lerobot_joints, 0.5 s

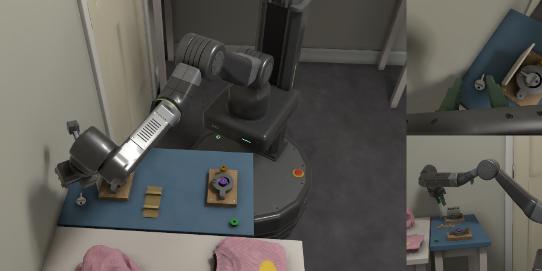R joints -2 59 32 -30 93 -65, 754 -137 880, -5 -49 -87, -92 36 -15, 38. Torso joints 253. Base. Camera 1190 514 1792, -58 -37 -72, -53 85 0
{"j1.pos": -2.5, "j2.pos": 58.8, "j3.pos": 32.1, "j4.pos": -29.5, "j5.pos": 93.4, "j6.pos": -64.6, "grip.pos": 35, "t1.pos": 253.2, "forward.pos": 0.0, "left.pos": 0.0, "turn_left.pos": 0.0}

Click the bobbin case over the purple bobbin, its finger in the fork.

{"j1.pos": -3.1, "j2.pos": 64.1, "j3.pos": 30.8, "j4.pos": -32.7, "j5.pos": 95.3, "j6.pos": -72.9, "grip.pos": 35, "t1.pos": 253.3, "forward.pos": -0.1, "left.pos": 0.1, "turn_left.pos": 0.0}
